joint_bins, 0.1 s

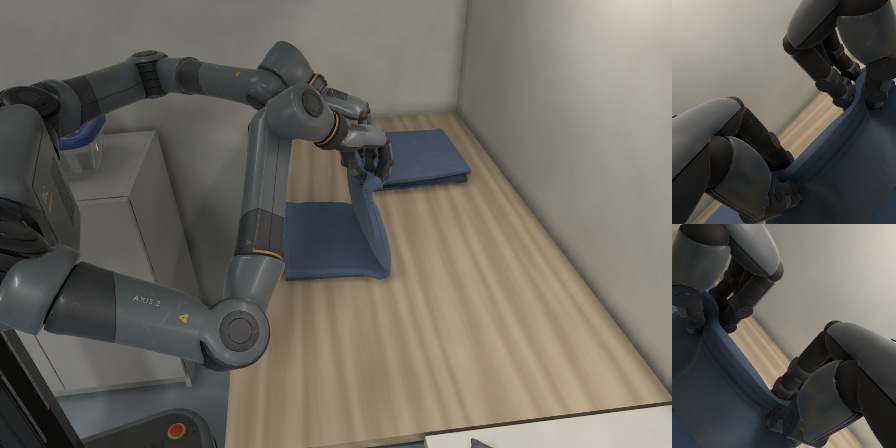R joints 50 24 -33 105 19 -90 44, 650 -40 227, 21 3 -98, 97 13 21, 3, tips 16 31 124, 24 50 125, 6 51 126, -13 48 122. L joints 71 58 -61 105 60 -54 39, 670 62 226, 19 -10 -98, -85 49 -21, 3, tips 16 -32 124, 24 -52 125, 6 -50 126, -13 -48 121. Torso joints 571. Base. Camera 304 -788 705, 28 76 -58, 93 -37 -4

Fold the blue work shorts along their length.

120 128 125 136 121 129 132 0 128 128 128 128 128 128 128 128 128 128 128 128 121 132 128 137 119 131 134 0 128 128 128 128 128 128 128 128 128 128 128 128 128 128 128 128
